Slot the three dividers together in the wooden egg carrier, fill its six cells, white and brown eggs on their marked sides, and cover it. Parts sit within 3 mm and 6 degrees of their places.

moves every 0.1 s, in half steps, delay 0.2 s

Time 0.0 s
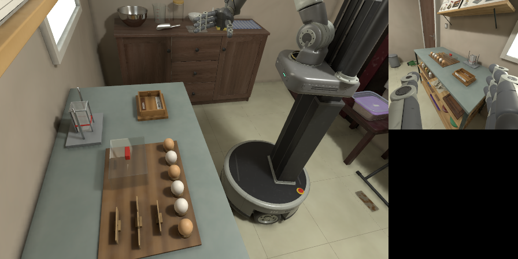C542 R529592545455518412411495544152t500408676i530590678m500590678r470590678e596504553

hold
B501500503
B505500511
B510500523
B515500535
R496500496 B519501545
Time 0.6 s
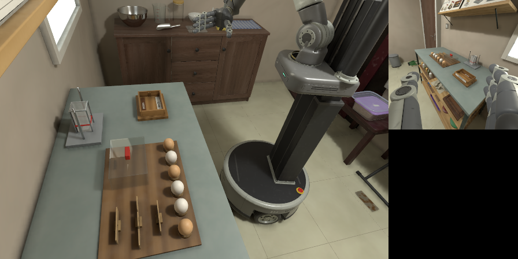C542 R526592541458518411409495542152t500408676i530590678m500590678r470590678e592504551

B523501554
B526501561
B529502568
B531502574
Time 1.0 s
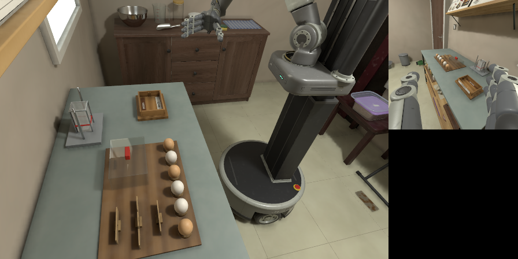C542 R511592520473518405404495527152t500408676i530590678m500590678r470590678e575504541

B532502575
R500500498 B533502576
B533503577
B532503576
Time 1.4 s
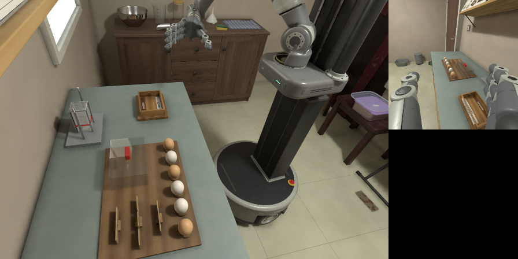C542 R497592486496518402400495504152t500408676i530590678m500590678r470590678e554504521

B531502570
B528502563
B525502558
B522501550
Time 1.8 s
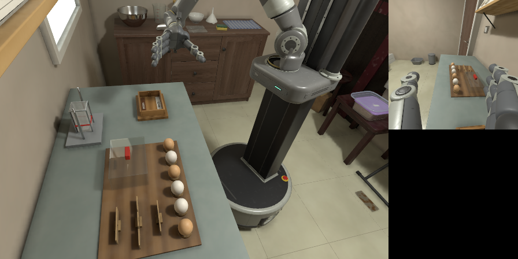C542 R490592451517518403402495482152t500408676i530590678m500590678r470590678e539504499

R502500502 B518501540
B513501531
B508501520
R500498502 B503501508
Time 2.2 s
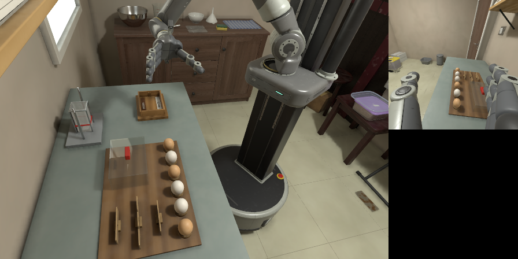C542 R490592431530518406405496469152t500408676i530590678m500590678r470590678e532504484

R500498504
hold
R500500500
hold
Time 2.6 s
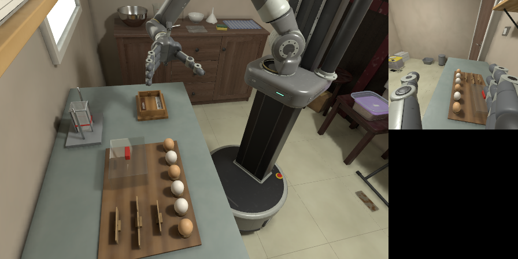C542 R490592429531518407405495468152t500408676i530590678m500590678r470590678e531504483

hold
hold
Ri500502499r500502499 B500500500
Ri500510495r500510495
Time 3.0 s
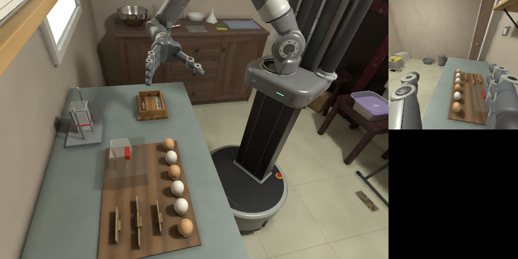C542 R490592429531518407405495468152t500408676i530590678m500590678r470590678e531504482

Ri500520490r500520490
Ri500523487r500523487
Ri500525484r500525484
Ri500516489r500516489
Ri500511491r500511491
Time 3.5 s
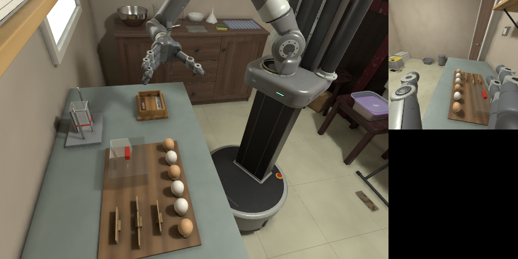C542 R490592429531518407405495468152t500407676i530610668m500590678r470610668e531504482

hold
hold
R498502496t500508500m500493500
R499504488502500500500t500512500m500488500
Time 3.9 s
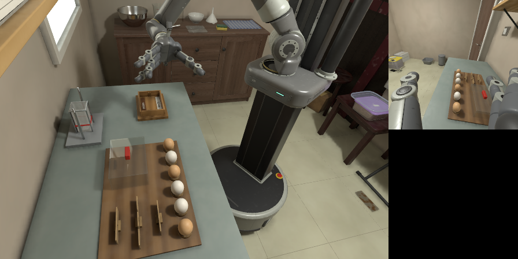C542 R490592429531518407405495468152t500407676i530624657m500590678r470624657e531504482

R496508478504502502500t500511500m500489500
R494512469506502502500t500510499m500490499
R493518461508502503500t500508499m500489499
R490520453510504503500t500507500m500489500
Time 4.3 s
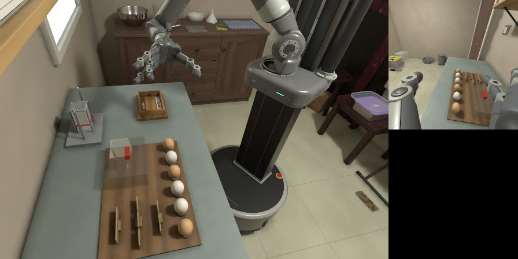C542 R489593426530520407405495468136t500419676i530625657m500578679r470625657e531504479

R490520449510504505500t500506500m500488500
R492520451510504505500t500507500m500487500
R490520451510504505500t500507500m500488500
R490520451510504505500t500508500m500488500
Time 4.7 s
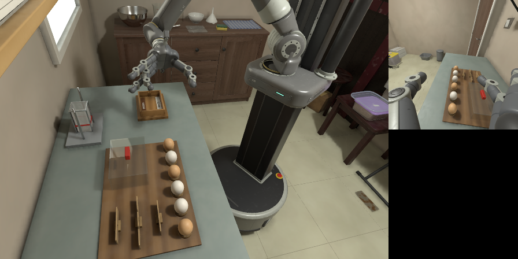C542 R487598415528527408405495470115t500426676i530625657m500565678r470625657e531504472

R492520449510504503500t500508499m500488500
R492520451510504503500t500509500m500488500
R490520451510504505500t500509500m500488500
R490520451512504505500t500510500m500488500
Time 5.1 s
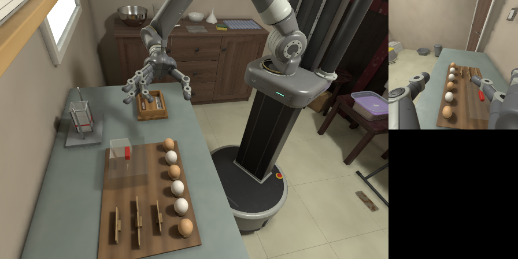C542 R485603404525534409404495472092t500435676i530625657m500550678r470625657e531504465

R492520449512504505500t500510500m500488500
R492520449510504505500t500510500m500488500
R490520451510504505500t500510500m500488500
R490520451510504505500t500511500m500488500
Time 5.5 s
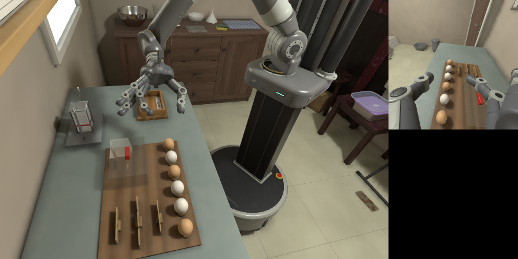C542 R482607393522542412404494473068t500445676i530625657m500537678r470625657e532504458

R492520449510504503500t500512500m500488500
R492520449510504503500t500512500m500495500
R492518449510504505500t500512500m500495500
R492518449510504505500t500513500m500496500
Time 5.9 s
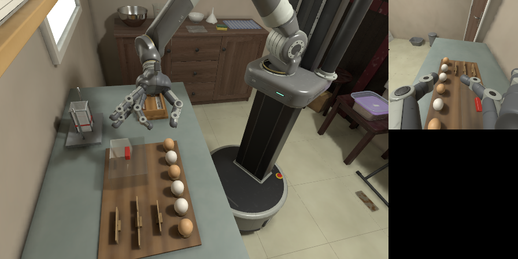C542 R480612382519548415403494475043t500457676i530625657m500523678r470625657e532506451

R492518449512504503500t500513500
R492520449512504503500t500513500m500498500e511508459
R490518449510504505500t500503499i500499501m500496499r500499501
R492518449510504505500t500509496i500495504m500485494r500495504
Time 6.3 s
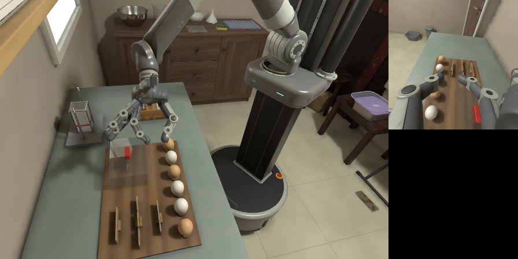C542 R478616371516555418403494477025t500471676i530625657m500519678r470625657e534508443

R492518449510504505500t500503499i500500501m500498499r500500501
R492518449510504503500t500510497i500497503m500490496r500497503
R490518447510504503500t500499502i500503498m500509503r500503498
R492518449512504505500t500499501m500503501
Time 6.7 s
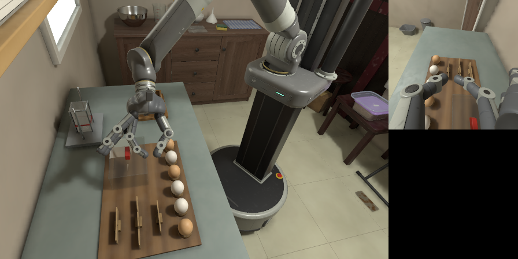C542 R476621360513562422403493479010t500478674i530622659m500511675r470622659e535511435

R492518449512504505500t500499502m500509503
R492516447510504505500
R492518449510504503500
R492518449510504503500
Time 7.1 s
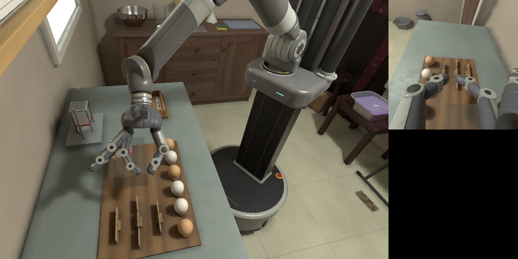C542 R474625348510568427402493480014t500479675i530624658m500516677r470624658e537515427

R494518449510504505500
R494518451510504505500
R495522461508504503500
R496522472506502502500
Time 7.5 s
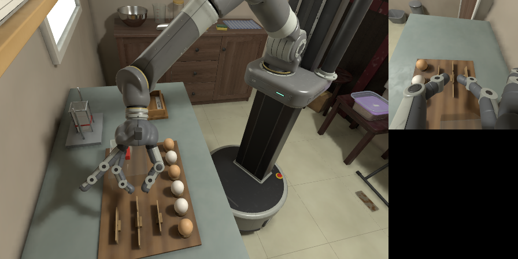C542 R472629337507574433402493482016t500479676i530624658m500519678r470624658e538520418

R499518488
R500512496
R500510502
R498506502
